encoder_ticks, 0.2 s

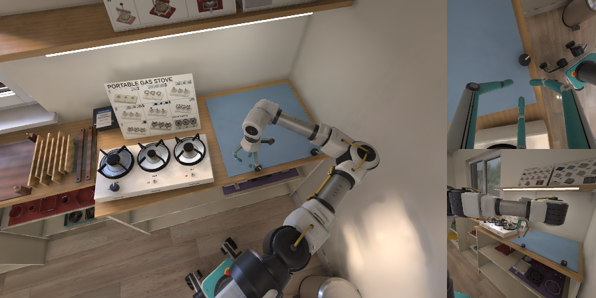R joints 101 90 -89 114 -88 94 94, 399 -414 885, 0 1 -100, -35 94 1, 43, tips 0 -28 199, 24 14 199, -24 14 199. Torso joints 260. Base. Head -39 60. Camera 131 -53 1767, 38 -31 -87, -63 -77 0
3196,3073,1034,3348,1047,3121,3116,43,0,-28,199,24,14,199,-24,14,199,260,0,0,2048,1600,2733

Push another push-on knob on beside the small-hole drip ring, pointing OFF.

3193,3170,1011,3371,1031,3101,3042,43,0,-27,199,24,14,199,-24,14,199,258,0,0,2048,1600,2733
